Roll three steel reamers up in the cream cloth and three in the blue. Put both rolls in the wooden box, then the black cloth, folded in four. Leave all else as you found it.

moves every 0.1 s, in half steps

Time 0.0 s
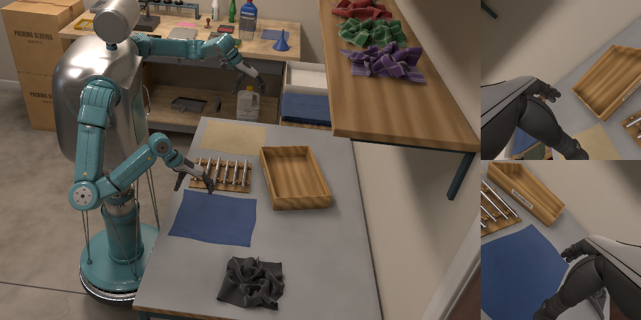C536 R475745539500600500600500500096t515488623i521606624m504606625e394729507 L523705649500600500400500500096t515512623i521394624m504394625e466687707

Lm500501500
L499504497t500494501i500506501m500506500
L501508491t500489501i500511501m500512500
L502518482t500489501i500512501m500512500
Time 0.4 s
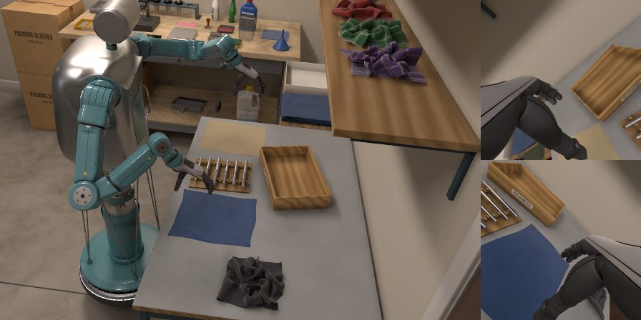C536 R475745539500600500600500500096t515488623i521606624m504606625e394729507 L524707648500600500400500500086t515504624i521404626m504403625e466687707

L502528473500502500500t500488500i500512500m500512500
L502538463t500488500i500511500m500512500
L501546456500502500500t500488500i500510500m500512500
L503554450500502500500t500488500i500511500m500512500
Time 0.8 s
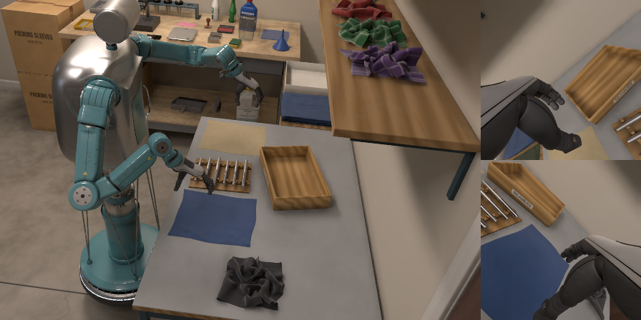C536 R475745539500600500600500500096t515488623i521606624m504606625e394729507 L524714641500600500400500501060t515491624i521416626m504416625e467691702

L503558446500504500500t500489500i500511500m500512500
L504562444t500490500i500512500m500512500
L504564444498504499500t500491500i500506500m500505500
L503566443t500497500i500505500m500504500
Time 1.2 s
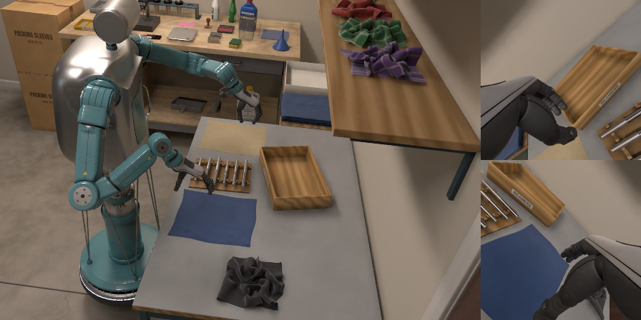C536 R475745539500600500600500500096t515488623i521606624m504606625e394729507 L525729628499600500400499504033t515477625i521429626m504430625e467697693

L503564446500504500500t500497500
L503562450t500498499i500504499e498520461
L501558456t500491498i500507498m500504499e498518466
L502552463499502497500t500498500i500501500m500501500e495518471
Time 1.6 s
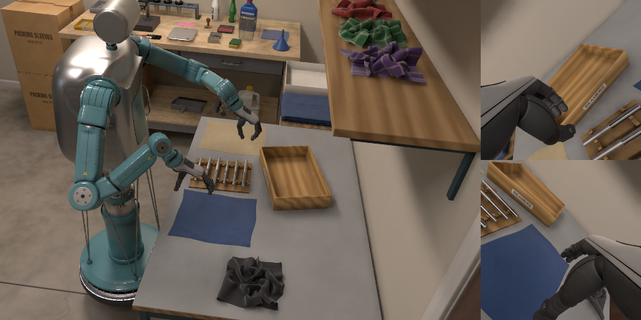C536 R475745539500600500600500500096t515488623i521606624m504606625e394730507 L525742618499600500400499506023t515472623i521436624m504433625e467702685

L501546472t500501501i500497501
L501540479500502500500i500496501m500498500
L500536486500502500500m500499500
L500534488
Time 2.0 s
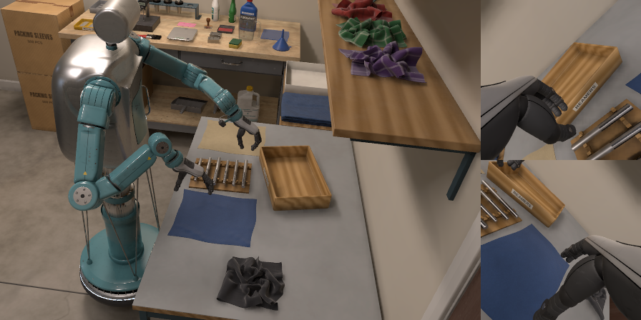C536 R475745539500600500600500500096t515488623i521606624m504606625e394729507 L525750613500600501400500507028t515475625i521432626m504432625e466705680

L499534490498502499500
L499532490
L500534493
L500534493
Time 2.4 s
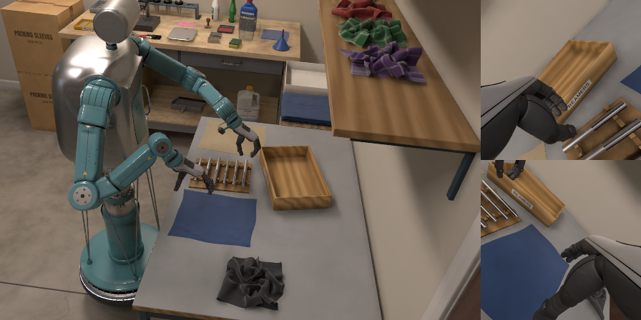C536 R475745539500600500600500500096t515488623i521606624m504606625e394729507 L525757611500600500400500508028t515475625i521432626m504432625e464709678

L500532493500502500500
L498530492
L498528492
L499524494
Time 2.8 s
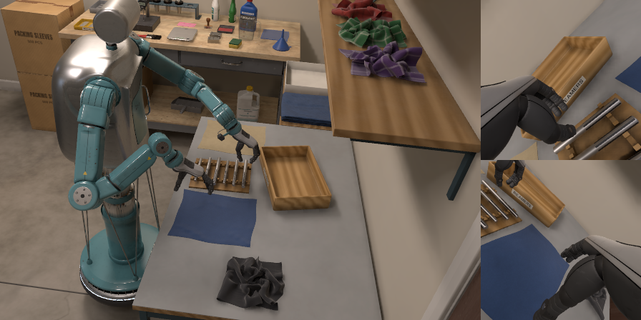C536 R475745539500600500600500500096t515488623i521606624m504606625e394729507 L525764610500600500400500509028t515475625i521432626m504432625e463711675

L500522496
L500520496
L500516496500502500500
L499512497
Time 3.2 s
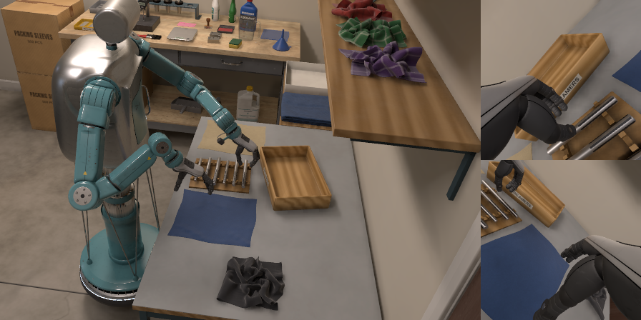C536 R475745539500600500600500500096t515488623i521606624m504606625e394729507 L525767609500600500400500510028t515475625i521432626m504432625e462712674

L500508500
hold
hold
L500500500t500498500i500501500
L500504500t500496500i500502500
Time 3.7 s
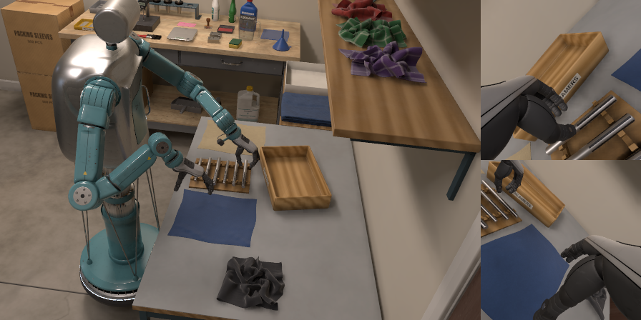C536 R475745539500600500600500500096t515488623i521606624m504606625e394729507 L525768609500600500400500510027t515474625i521432626m504432625e462713674

L499510502t500492498i500505499m500502499
L497518501t500499500i500501500m500502500
L497522501t500502500e498504499
L497524501e498504499
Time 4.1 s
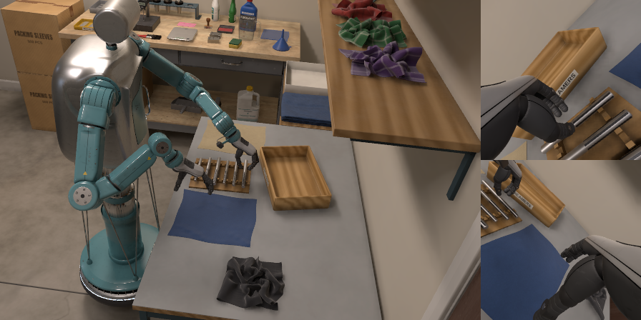C536 R475745539500600500600500500096t515488623i521606624m504606625e394729507 L525772609500600500400500510023t515472624i521434625m504434625e461714673

L499522502
L497520501
L497518501
L500516500
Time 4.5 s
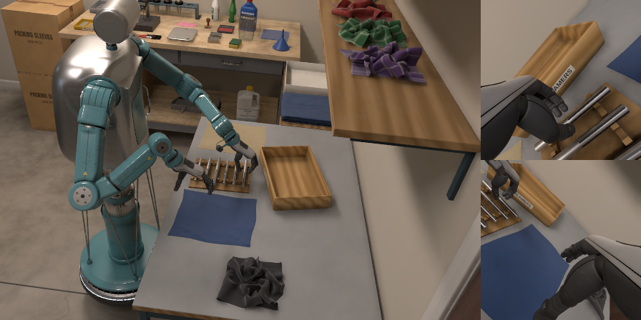C536 R475745539500600500600500500096t515488623i521606624m504606625e394730507 L524776609500600500400500510024t515473624i521434625m504434625e460715673

L501516498
L500514500
L500512500
L500510500
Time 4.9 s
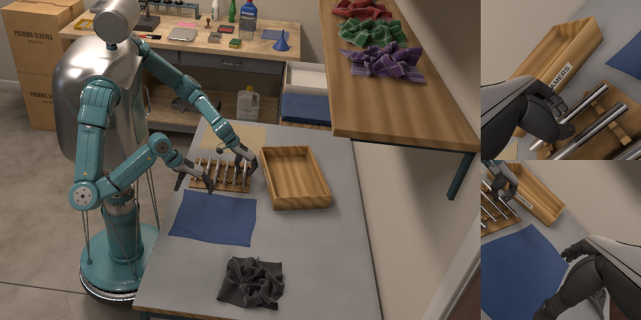C536 R475745539500600500600500500096t515488623i521606624m504606625e394730507 L524779609500600500400500510024t515473624i521434625m504434625e460716672

L500508500
hold
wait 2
Lt500495500i500505500m500505500
hold
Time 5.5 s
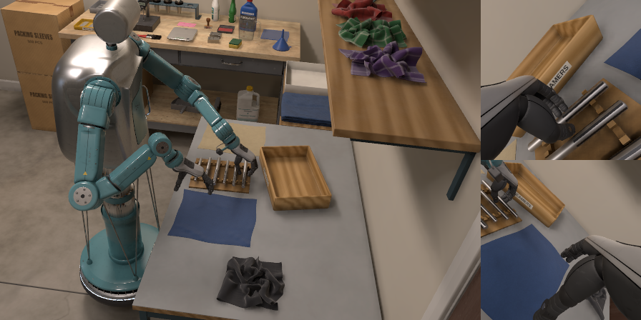C536 R475745539500600500600500500096t515488623i521606624m504606625e394730507 L524780609500600500400500510022t515472624i521435626m504435625e459716671

L500500500i500506500m500505500
Lt500496500i500505500m500505500
Lt500496500i500501500m499500500
Lt500500499i500502500m500501500
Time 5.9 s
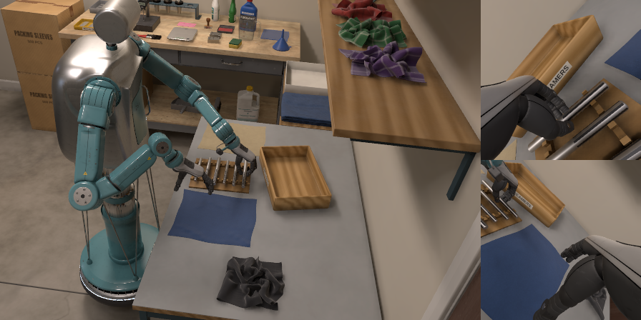C536 R475745539500600500600500500096t515488623i521606624m504606625e394730507 L525780609500600500400500510014t515467625i521439626m504438626e459716671

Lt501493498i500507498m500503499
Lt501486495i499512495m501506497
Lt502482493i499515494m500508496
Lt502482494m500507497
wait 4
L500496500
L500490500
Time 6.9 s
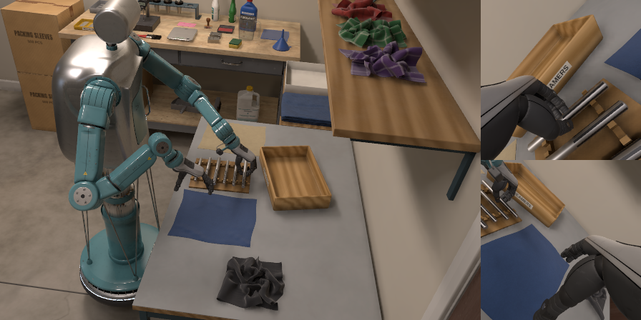C536 R475745539500600500600500500096t515488623i521606624m504606625e394730507 L525780609500600500400500510011t515466624i521440625m504440625e459716671

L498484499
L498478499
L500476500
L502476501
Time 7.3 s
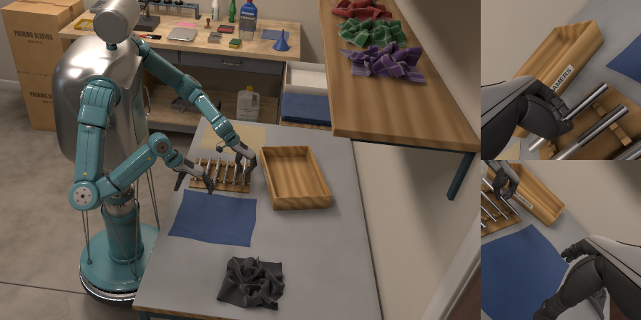C536 R475745539500600500600500500096t515488623i521606624m504606625e394730507 L524776609500600500400500510008t515465624i521442625m504441625e460715672

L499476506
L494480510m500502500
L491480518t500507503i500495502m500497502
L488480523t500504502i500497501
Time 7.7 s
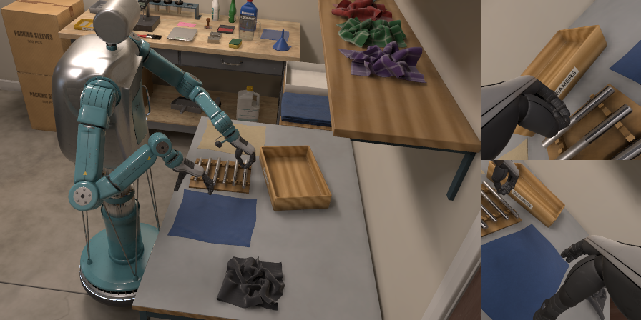C536 R475745539500600500600500500096t515488623i521606624m504606625e394730507 L523771611500600500400500510000t516458622i521447623m504446623e461715676

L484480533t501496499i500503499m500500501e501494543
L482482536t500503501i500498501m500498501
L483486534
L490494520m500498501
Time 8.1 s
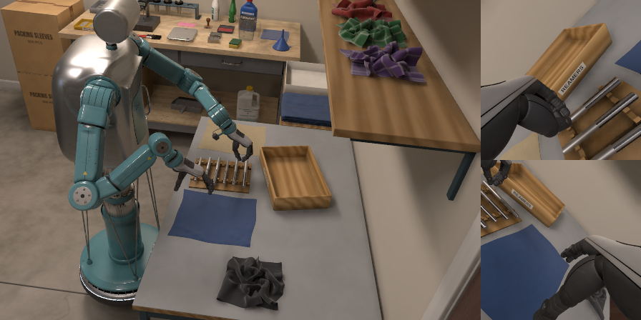C536 R475745539500600500600500500096t515488623i521606624m504606625e394729507 L520767618500600500400500510003t516461624i521444625m504443625e460714686

hold
hold
L503502495t500504500i500497500m500497499
L505504489t500509500i500491500m500492499
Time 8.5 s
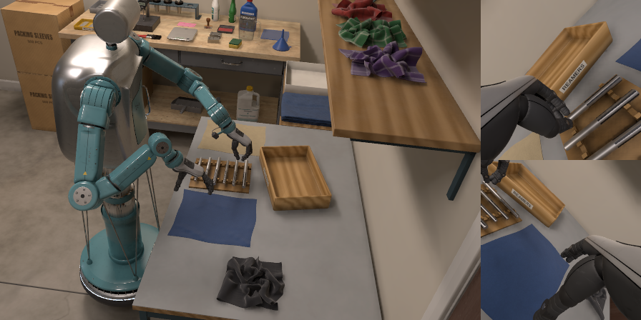C536 R475745539500600500600500500096t515488623i521606624m504606625e394729507 L520767619500600500400500510007t515464624i521442625m504442625e460714686

L509508482t500509500i500491500m500491500
L512512477
L514514473
L515516472
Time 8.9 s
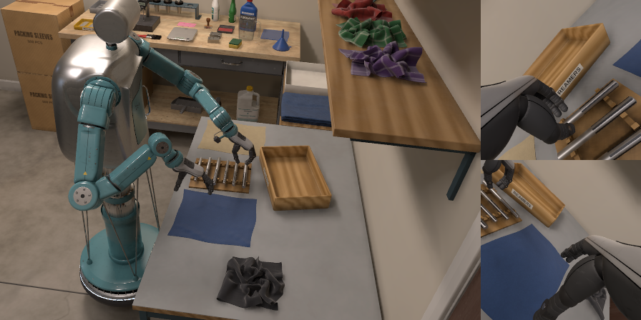C536 R475745539500600500600500500096t515488623i521606624m504606625e394729507 L522770614500600500400500510024t515472624i521434625m504433625e461714680

L513516475
L509518482
L506520487
L505522491
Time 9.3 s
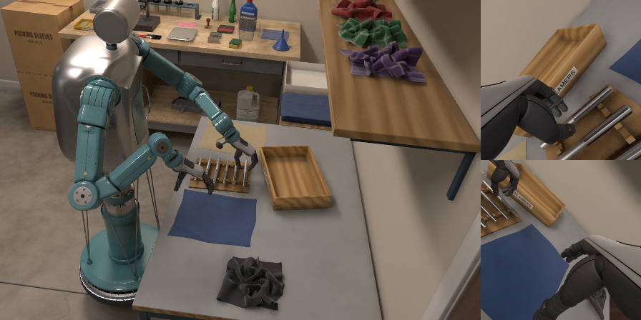C536 R475745539500600500600500500096t515488623i521606624m504606625e394729507 L524774610500600500400500510024t515473624i521434625m504433625e460715674

L503522495
L501524498
L499520497
L499516497
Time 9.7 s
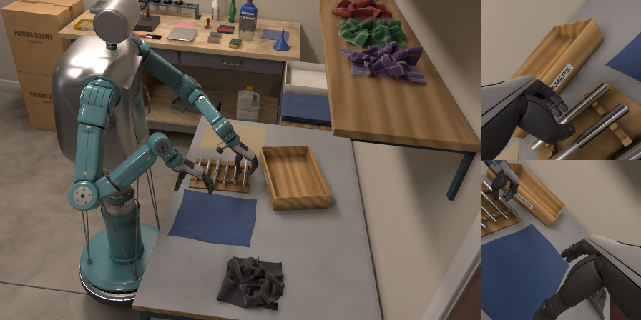C536 R475745539500600500600500500096t515488623i521606624m504606625e394729507 L525778609500600500400500510024t515473624i521434625m504433625e459716671

L500514500
L499514502
L500510500
L500506500
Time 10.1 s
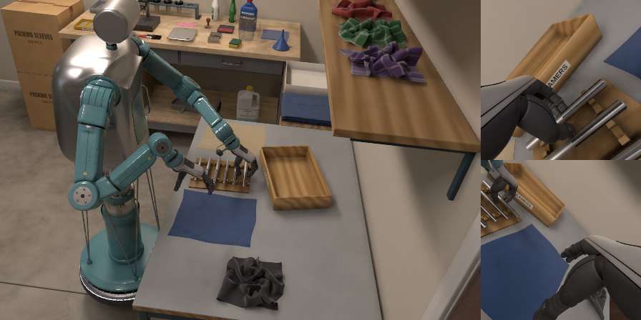C536 R475745539500600500600500500096t515488623i521606624m504606625e394729507 L525781609500600500400500510024t515473624i521434625m504433625e459717670

hold
hold
hold
Lt500496500i500504500m500505500
hold
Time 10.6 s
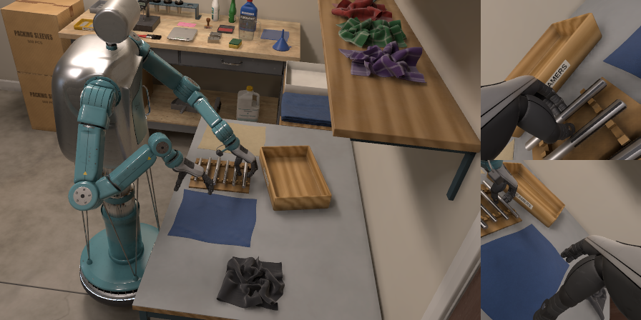C536 R475745539500600500600500500096t515488623i521606624m504606625e394729507 L525781609500600500400500510020t515471624i521435625m504435625e459717670

Lt500496500i500504500m500505500
Lt500496500i500504500m500505500
Li500504500m500505500
Lt500497500i500505500m500505500
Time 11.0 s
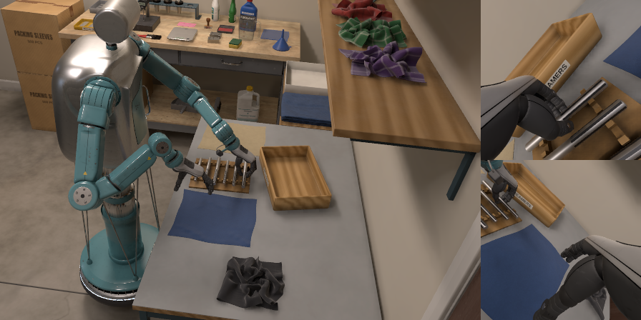C536 R475745539500600500600500500096t515488623i521606624m504606625e394729507 L525781609500600500400500510011t515467624i521440625m504441626e459717670

Lt500497500m500500499
L500500500t500495499i500503499m500502499
Lt501483494i500510496m500506497
Lt503474488i499516492m501510495
Lt503476489i499515493
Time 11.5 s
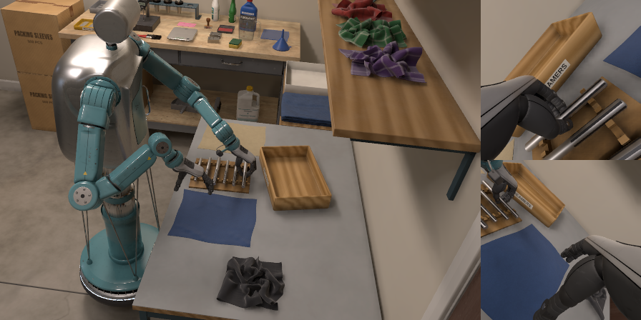C536 R475745539500600500600500500096t515488623i521606624m504606625e394729507 L525782609500600500400500510006t516463623i521443625m504442625e459717670

Lt502477490i499515493m501510496
Lt502483492i500513495
hold
Lt502485493i499512495
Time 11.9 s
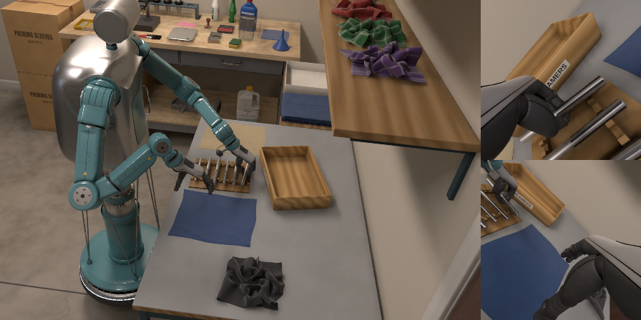C536 R475745539500600500600500500096t515488623i521606624m504606625e394729507 L525782609500600500400500510000t516455620i522447623m505449622e459717670

Lt502487495i498511496
Lt501489496i498509497m499502500
Lt501491497i499508497m499501500
Lt501493497i499508497m500501500
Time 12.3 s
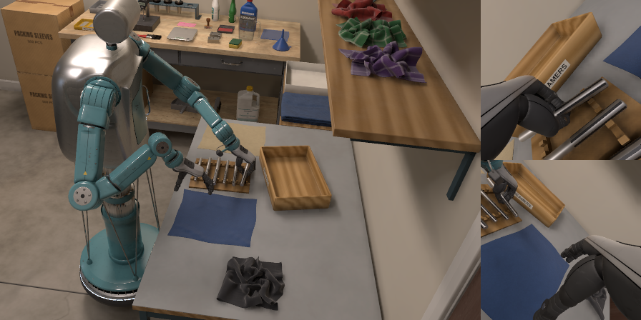C536 R475745539500600500600500500096t515488623i521606624m504606625e394729507 L525782609500600500400500510000t515456621i521446624m504449623e459717670

Lt501496499i499506498
L500496500t501498500i499504499m500499501
Lt501499500i500503499
Lt501499500i500502499
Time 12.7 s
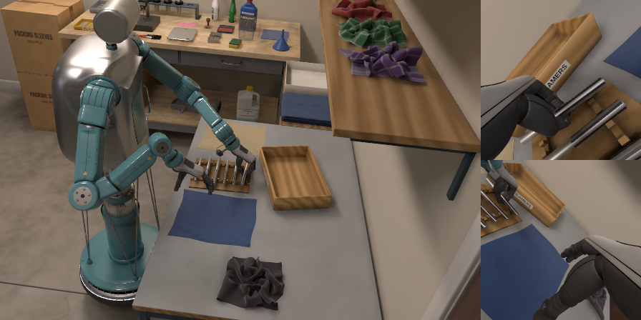C536 R475745539500600500600500500096t515488623i521606624m504606625e394729507 L525781609500600500400500510000t515458623i521446624m504448624e459717670

Lt501500500i500501500m500499501
Lt500502501i500500501
L500496500t500502501m500499501
L500492500t500502501
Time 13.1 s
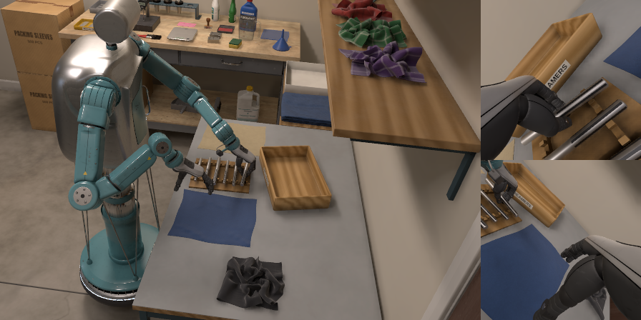C536 R475745539500600500600500500096t515488623i521606624m504606625e394729507 L525781609500600500400500510000t515461624i521445626m504447625e459717670

L500486500i500501499m500499500
L500482500i500500499
L500480500
L500480500t500500499
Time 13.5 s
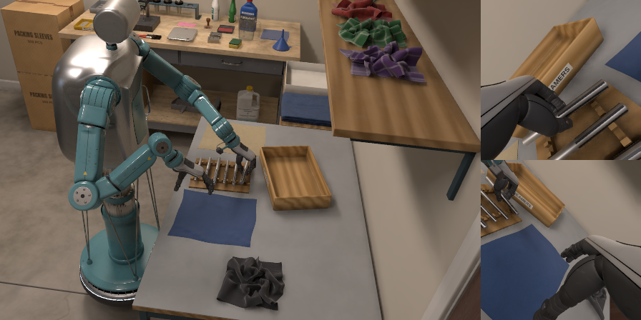C536 R475745539500600500600500500096t515488623i521606624m504606625e394729507 L525778609500600500400500510003t515462624i521444625m504446625e459716671

L500482504
L496482507
L493482512t500498500e505492522
L491482518t501494498i500503499m500502499
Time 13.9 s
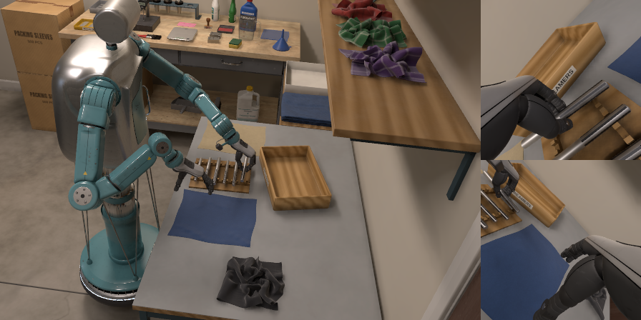C536 R475745539500600500600500500096t515488623i521606624m504606625e394729507 L524774610500600500400500510004t515464624i521444625m504445625e460715674

L490484524t501492498i500504499
L487486525t501493498
L486488527
L485492528t501496499m500501500
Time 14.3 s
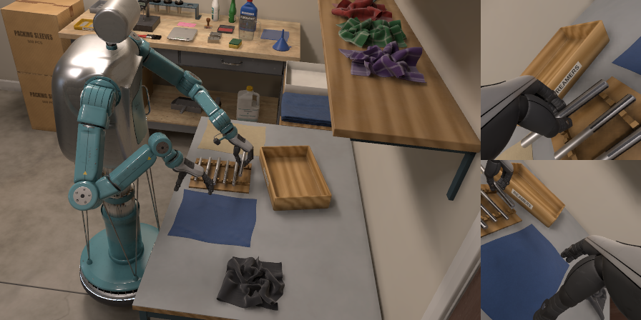C536 R475745539500600500600500500096t515488623i521606624m504606625e394729507 L522772615500600500400500510002t516462624i522444625m504446625e460715682

L483496534t500497499i499503499
L480498540
L479498546t500498500i500502500
L475498552t500499500
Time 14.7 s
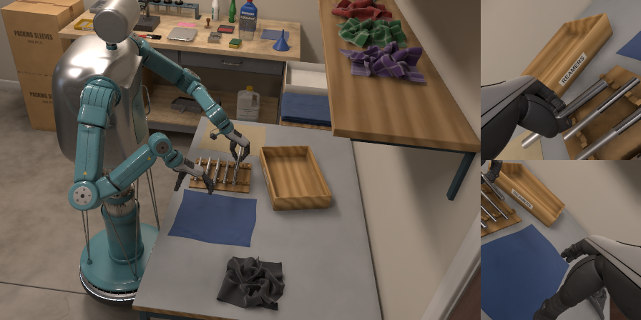C536 R475745539500600500600500500096t515488623i521606624m504606625e394729507 L517771624500600500400500510003t515462624i521444626m504445626e457717691

L470500559e482498564
L467500564i500502499e479494567
L467500569t500499499e473494570
L465500572t500499500e467494572
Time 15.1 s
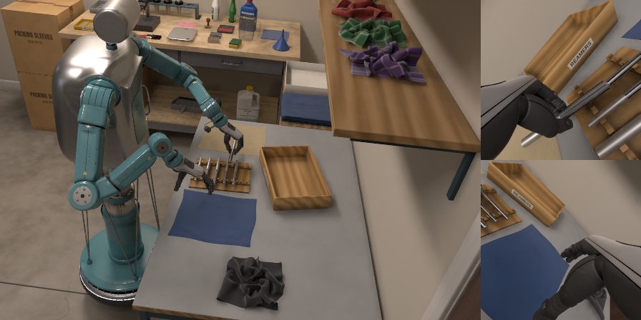C536 R475745539500600500600500500096t515488623i521606624m504606625e394729507 L511771637500600500400500510004t515464624i522444626m504445626e452716705

L464498574i500501500e463490571
L464498577e460484572
L463500578e457480570
L464500577e454478566
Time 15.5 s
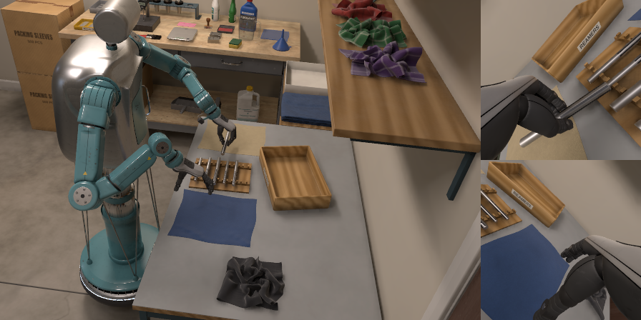C536 R475745539500600500600500500096t515488623i521606624m504606625e394729507 L503771654500600500400500510005t515464625i522444626m504446626e443713721

L465500575e453474560
L466500571e454472556
L468500567e456470553
L472500565
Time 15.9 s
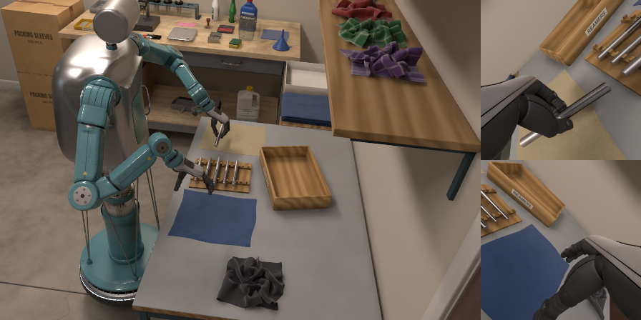C536 R475745539500600500600500500096t515488623i521606624m504606625e394729507 L496771669500600500400500510005t515464625i522444626m504446626e433707733

L476500558
L478500550
L484500542
L488500535
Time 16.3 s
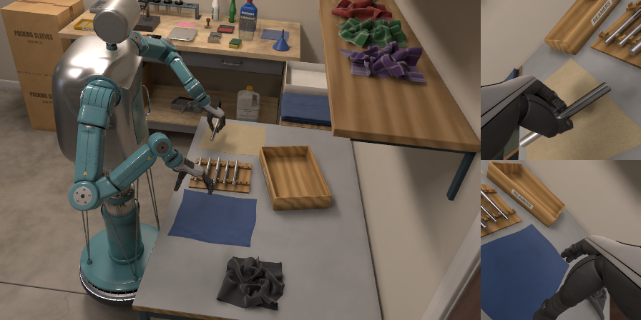C536 R475745539500600500600500500096t515488623i521606624m504606625e394730507 L491772680500600500400500510005t515464625i522444626m504446626e426702740

L492502528
L494504525
L495508523
L496512521
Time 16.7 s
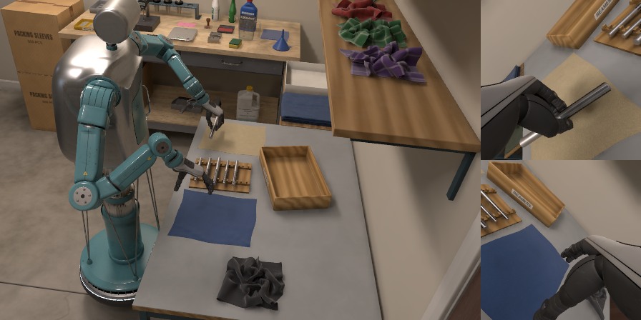C536 R475745539500600500600500500096t515488623i521606624m504606625e394730507 L489773686500600500400500510005t515464625i522444626m504446626e422699743

L496516518
L497516517
L498518515
L496518514
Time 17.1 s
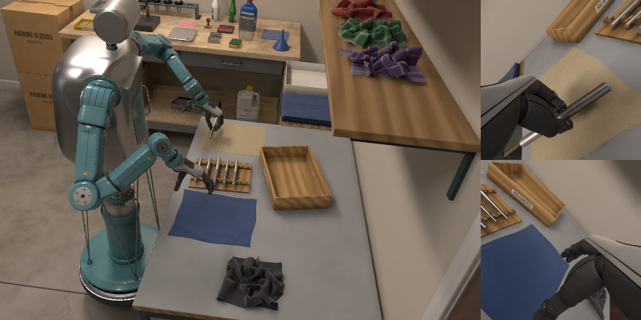C536 R475745539500600500600500500096t515488623i521606624m504606625e394730507 L489777689500600500400500510005t515464625i522444626m504446626e421699743

L497516512
L498512511
L499508506
L498504503
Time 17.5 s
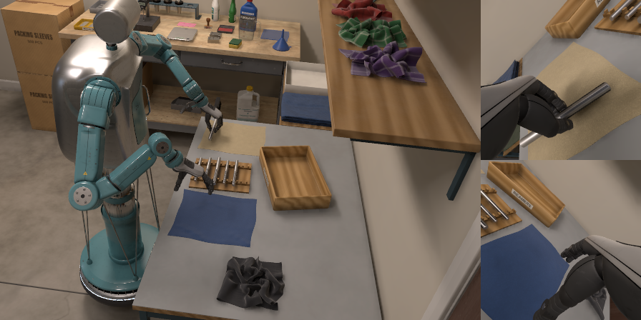C536 R475745539500600500600500500096t515488623i521606624m504606625e394730507 L488780691500600500400500510005t515464625i522444626m504446626e420700744

L499502502
hold
hold
hold
L500500500
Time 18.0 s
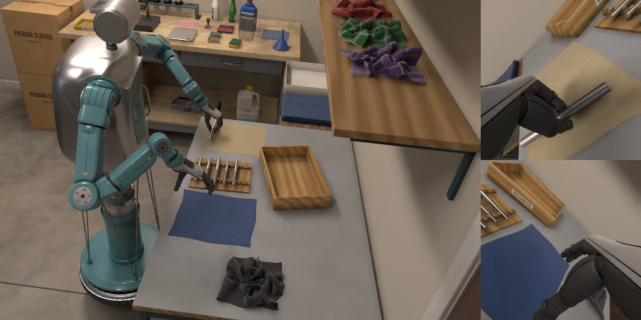C536 R475745539500600500600500500096t515488623i521606624m504606625e394730507 L488780692500600500400500510005t515464625i522444626m504446626e420700743

L502502501
L502506501500502500500
L500508500
L499508497500502500500
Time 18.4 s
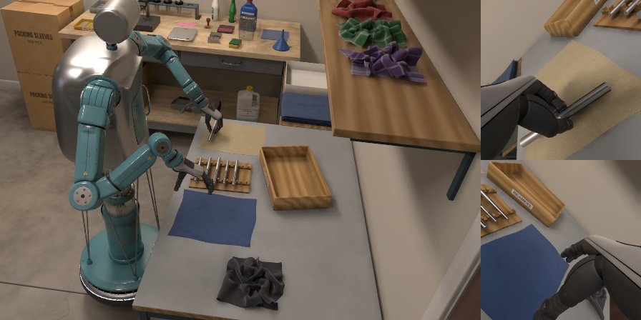C536 R475745539500600500600500500096t515488623i521606624m504606625e394730507 L488782692500600500401500511005t515464625i522444626m504446626e420700743

L501508498500502500500
L500506500500502500500
L500504500500502500500
hold
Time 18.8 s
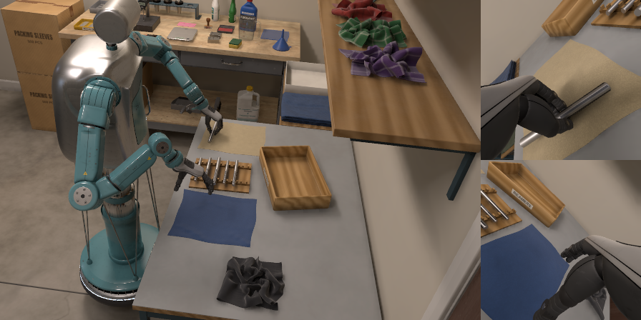C536 R475745539500600500600500500096t515488623i521606624m504606625e394730507 L488783692500600500401500512005t515464625i522444626m504446626e420701743

hold
L500498500
hold
L500500500t500499500m500500499
Li500501500m500500499
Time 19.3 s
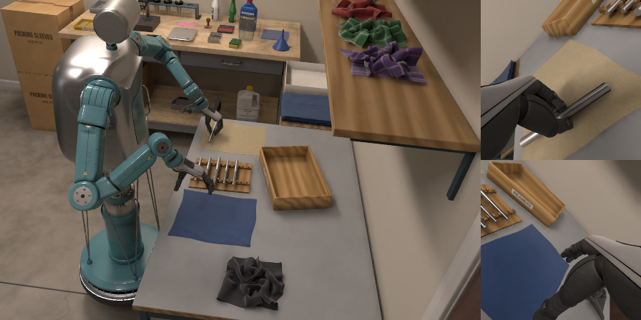C536 R475745539500600500600500500096t515488623i521606624m504606625e394730507 L488784692500600500401500512005t515465625i522444626m504445625e420701743

Lt500501500i500499500m500499500
Lt500501500i500498500
Lt500502500i500498500m500498501
Lt500502500i500497500m500498500
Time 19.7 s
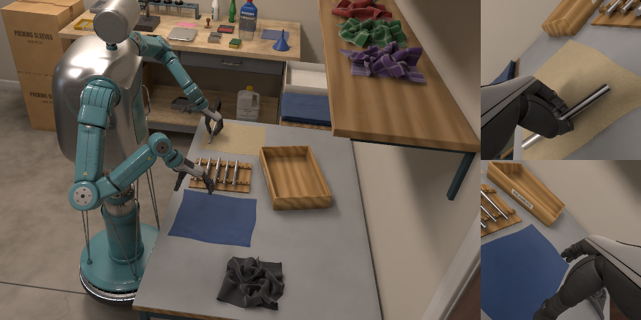C536 R475745539500600500600500500096t515488623i521606624m504606625e394730507 L488784692500600500401500512011t515468625i522441626m504443626e420701743

Lt500505499i500494499m500493499
Lt501507499i500493499m500490499
Lm500491499
Lt500501500i499498500m500497500
